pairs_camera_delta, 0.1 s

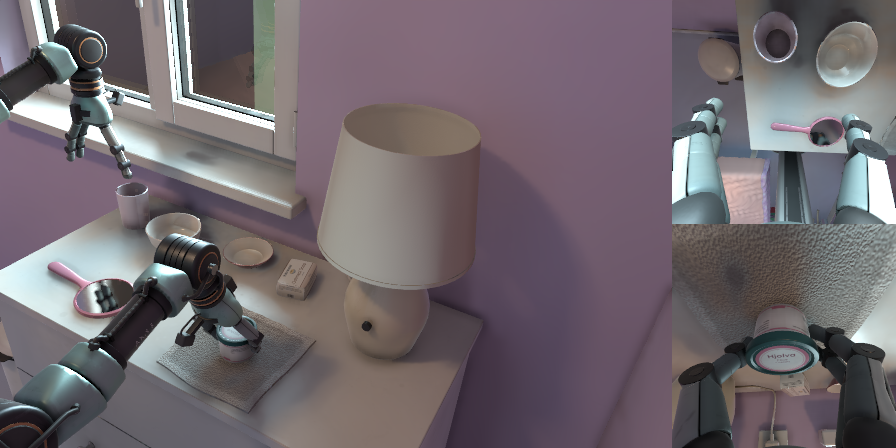R -173 195 981, 15 60 78, -85 -32 41, 55, tips 0 -40 145, 12 33 146, -12 32 146. L -485 -127 1162, -7 85 52, 87 30 -38, 126, tips 0 75 145, 12 -74 147, -12 -74 147. Camera 728, 6 -85 -52

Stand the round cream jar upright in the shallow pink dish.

R: position x=+0 y=-7 z=-4 grip=-15 thumb thumb_x=+0 thumb_y=+13 thumb_z=-2 index index_x=+0 index_y=-11 index_z=-2 middle middle_x=+0 middle_y=-11 middle_z=-2 | L: position x=+0 y=+0 z=+0 rotation rx=+0.0 ry=+0.1 rz=-0.1
